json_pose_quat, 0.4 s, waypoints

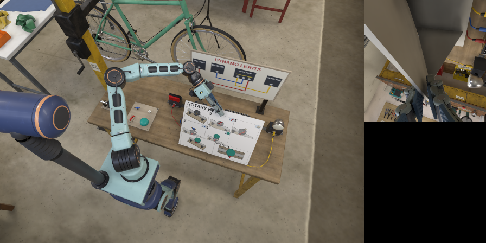R 431 -336 1108, -34 -75 -57, 86 -1 -50, 9. Base. Camera -160 -368 2066, 44 19 -88, 33 -94 -4
{"arm": {"position": [0.431, -0.336, 1.108], "rotation": [0.112, 0.548, 0.696, -0.450], "gripper": 0.009}, "base": [0.000, 0.000, 0.000]}

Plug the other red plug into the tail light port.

{"arm": {"position": [0.461, -0.322, 1.187], "rotation": [0.117, 0.606, 0.719, -0.320], "gripper": 0.044}}
